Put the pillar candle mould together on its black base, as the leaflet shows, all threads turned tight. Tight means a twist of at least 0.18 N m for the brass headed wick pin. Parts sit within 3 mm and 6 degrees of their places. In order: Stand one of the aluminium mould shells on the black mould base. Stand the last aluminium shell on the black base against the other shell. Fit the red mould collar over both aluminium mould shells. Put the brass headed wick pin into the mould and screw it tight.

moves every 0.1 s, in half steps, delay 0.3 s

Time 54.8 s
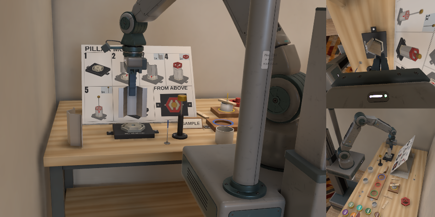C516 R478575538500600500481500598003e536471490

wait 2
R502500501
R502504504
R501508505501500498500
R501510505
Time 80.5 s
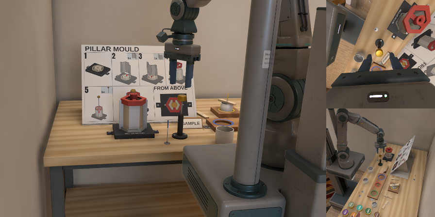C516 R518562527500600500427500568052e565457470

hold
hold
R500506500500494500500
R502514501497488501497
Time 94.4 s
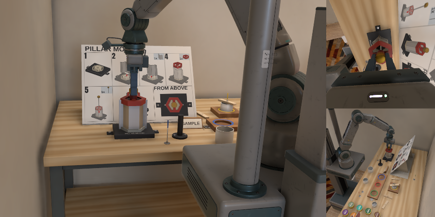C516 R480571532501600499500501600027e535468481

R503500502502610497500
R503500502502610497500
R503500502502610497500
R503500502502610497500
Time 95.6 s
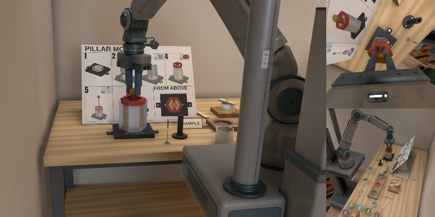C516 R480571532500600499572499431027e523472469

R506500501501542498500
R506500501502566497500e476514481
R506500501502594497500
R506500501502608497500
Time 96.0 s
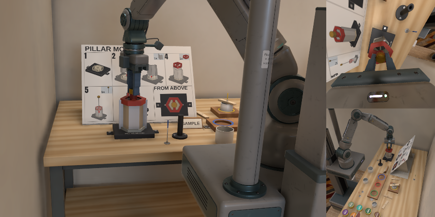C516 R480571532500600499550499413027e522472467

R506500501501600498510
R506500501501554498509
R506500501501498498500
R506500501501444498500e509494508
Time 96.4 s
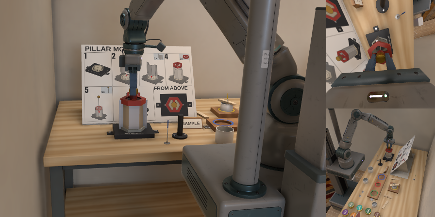C516 R480571532501600499490499400027e517475462

R506500501499406497500
R502498501498392499500
R499498502499390502500
R500498500499388502500
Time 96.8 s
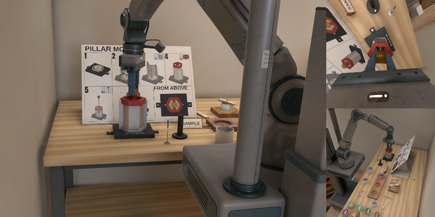C516 R480571532501600499485499401036e516476462

R500498500499388502500
R500500500497390501500e521490520
R500500500497390501500
R498500499499390502500
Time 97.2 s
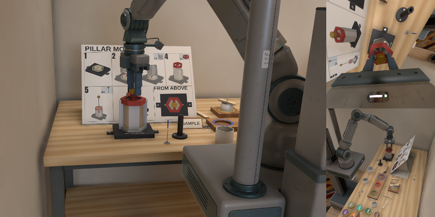C516 R481571533502600499563498422036e522472468

R500498500499390502500
R501500498499390502500
R500500500499390502500
R500500500500390500500e512496514
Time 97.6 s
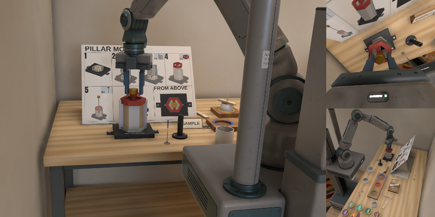C516 R481571533501600499600499494036e527470473

R500500500500388500500
R500500500497388501500
R502498501497390501500
R500498500499390502500
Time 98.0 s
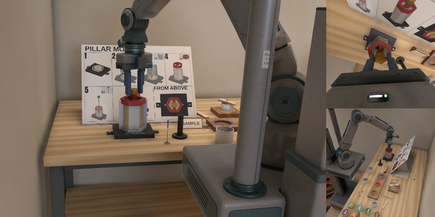C516 R481571533501600499579500562036e531469477

R499500497499390502500
R501500498499390502500e511498513
R502500501499390502500
R500500500500388500500
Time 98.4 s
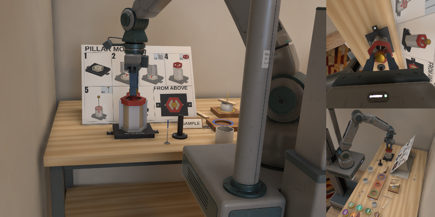C516 R481571533502600499507501600036e535468482

R502500501500388500500
R500500500499390502500
R500500500499390502500
R500500500499390502500e511502513
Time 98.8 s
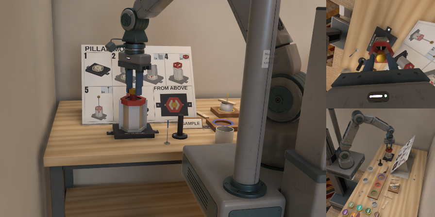C516 R481571532502600499424502565036e538468485

R500500500499394502492
R501498498499420502500
R503498499500450500492
R504500500500476500500
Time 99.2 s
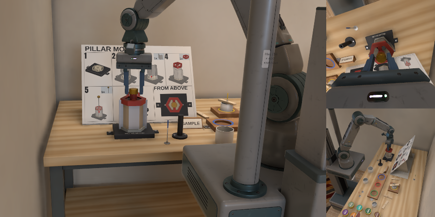C516 R481571533501600499401501487036e541468489

hold
hold
R504500500498502499492
hold
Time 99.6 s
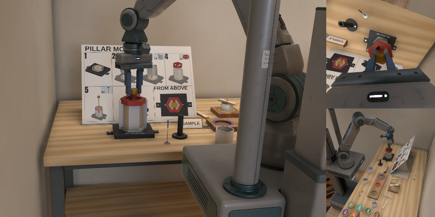C516 R480571532501600499415500447027e542468491

hold
R504500500501546498500
R504500500501592498500
R504500500501608498500
R504500500499610497500
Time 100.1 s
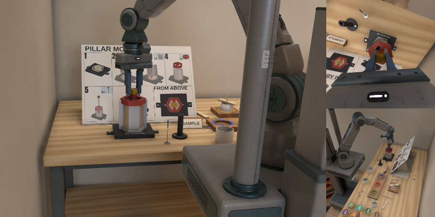C516 R480571532501600499416500447027e542468491

R504500500500612496500
R504500500500612496500e479500478
R504500500500610496500
R504500500500610496500
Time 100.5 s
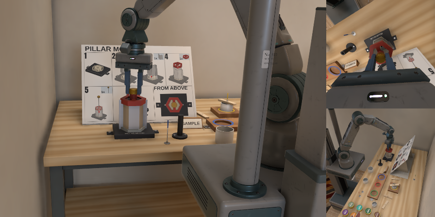C516 R480571532500600499403501525027e540468488

R504500500499612497500
R504500500499606497500
R504500500499580497500
R504500500499554497500
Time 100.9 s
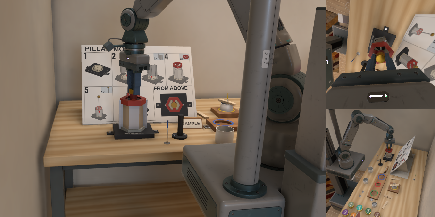C516 R480571532501600499451501587027e537467484

R504500500499542497500
R504500500499540497500
R504500500499538497500
R504500500501544498500
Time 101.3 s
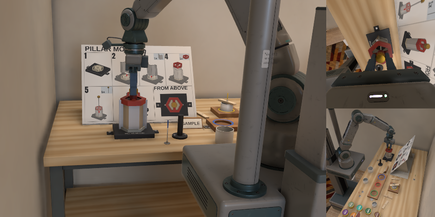C516 R480571532501600499502501600027e535468481

R504500500501568498500e486504484
R504500500501594498500
R504500500501608498500
R504500500501612498500
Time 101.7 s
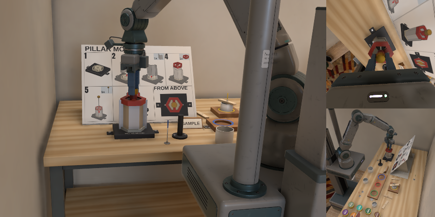C516 R480571532501600499527501596027e534468480

R504500500502612497500
R504500500500610496500e475508475
R504500500500610496500
R504500500502612497500
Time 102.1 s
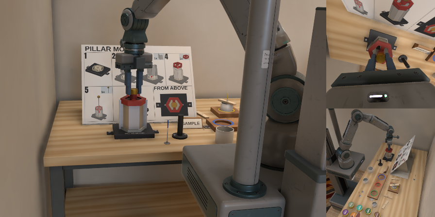C516 R480571532500600499585500553027e531469476

R504500500502612497500
R506500501502610497500e473514474
R506500501501610498500
R506500501502610497500
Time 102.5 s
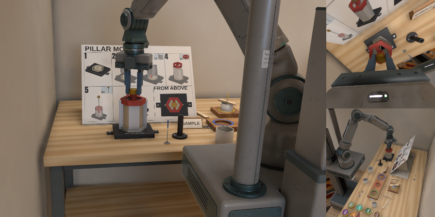C516 R480571532501600499594499466027e526470472

R506500501500610496500
R506500501499610497500e466520472
R506500501501610498500
R506500501502602497510
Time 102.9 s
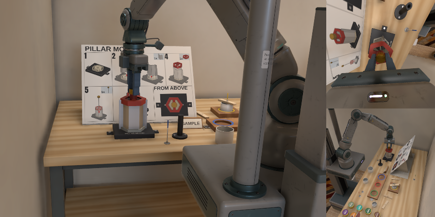C516 R480571532501600499540499408027e522473467

R506500501501554498509
R503500502501498498500
R502500501500444500500
R498500499498408499500
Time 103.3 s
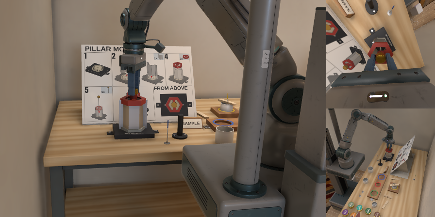C516 R481571532501600499469499405037e515476461

R500498500500392500500
R499498502499390502500
R500498500497390501500
R500498500497388501500e522490521
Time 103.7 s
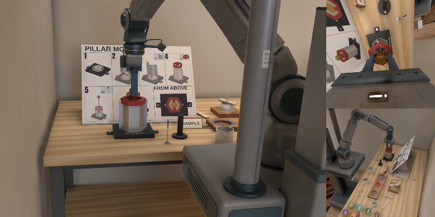C516 R481571532502600499505499400036e518475464

R500500500499388502500
R500500500499390502500
R500500500499390502500
R500500500499390502500
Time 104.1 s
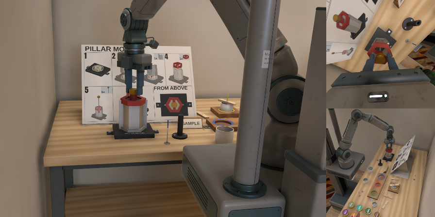C516 R481571533502600499578498437036e524472469

R501500498498390499500
R500498500498390499500e513496517
R500498500499390502500
R500500500499388502500
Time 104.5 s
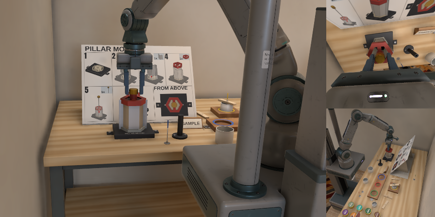C516 R481571532501600499597499525036e529469474

R502500501499388502500
R500500500497390501500
R501500498497390501500e511498513
R500500500499390502500
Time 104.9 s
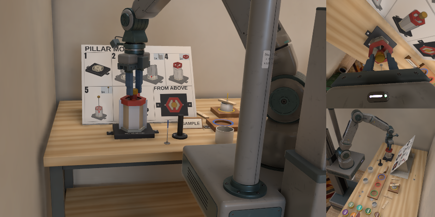C516 R481571532502600499546500589036e532468478

R500500500499390502500
R502500501499390502500
R500498500499388502500
R501498498499388502500
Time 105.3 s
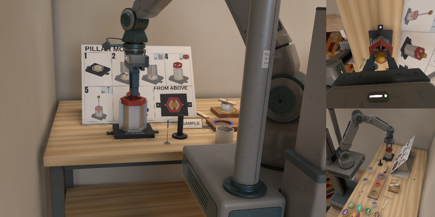C516 R481571532501600499466502594036e535468482

R500500500499390502500
R500500500499390502500e511500513
R500500500499390502500
R500500500499394502492
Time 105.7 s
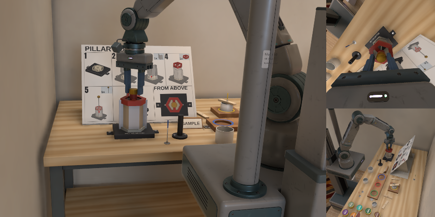C516 R481571532502600499407502538036e539468486

R502500501499420502500
R503500499500450500492
R503500499500476500500
hold
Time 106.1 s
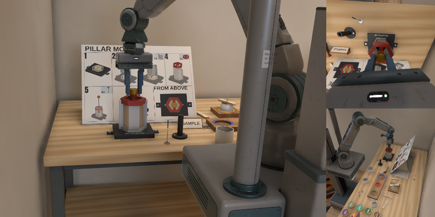C516 R480571533501600499408501461029e541468490

hold
R504500500501546498492
R504500500501592498500
R504500500501610498500
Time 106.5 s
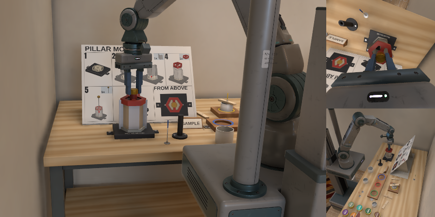C516 R480571533501600499416501446027e542468491

R504500500501610498500e482498475
R504500500500610496500
R503500499500612496500
R503500499500610496500
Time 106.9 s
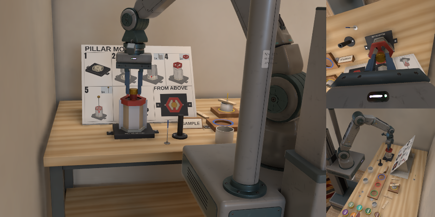C516 R480571533501600499400501506027e541468489

R503500499500608496500
R503500499499608497500
R503500499501608498500
R503500499501608498500
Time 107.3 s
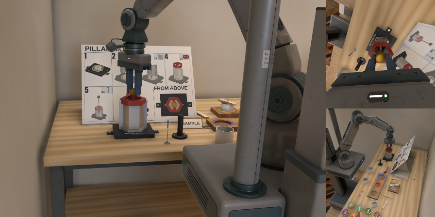C516 R480571532501600499436501577027e538468485

R504500500499608497500e480504479
R503500502499608497500
R503500502501608498500
R503500502501608498500
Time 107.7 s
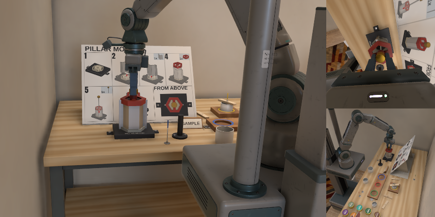C516 R480571532501600499511501599027e535468481

R503500502502608497500
R503500502502608497500
R503500502502608497500
R503500502502608497500e475510475
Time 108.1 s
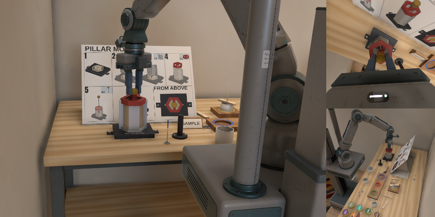C516 R480571532501600499573501568027e531469477

R503500502502608497500
R505500503502608497500
R505500503502608497500
R505500503502608497500
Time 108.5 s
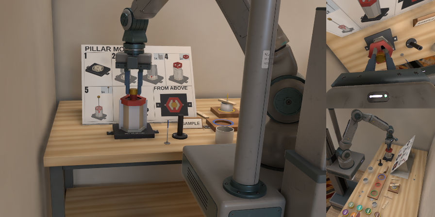C516 R480571532501600499600499494027e527470473

R505500503502608497500e470516472
R506500501501608498500
R506500501501608498500
R506500501502608497500
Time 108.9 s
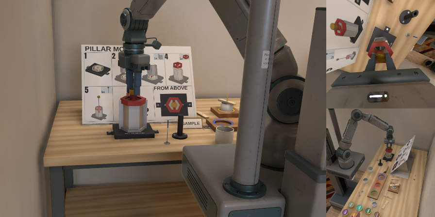C516 R480571532501600499557499418027e523472468

R506500501500598496510e467524473
R506500501499552497509
R504500500501496498500
R502500501500444500500
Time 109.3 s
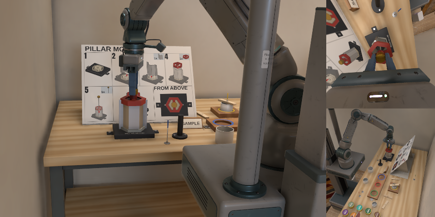C516 R480571532500600499490499401027e517475463

R500500500500412500500
R499500502499400502500
R498500499499396502500
R500500500497396501500
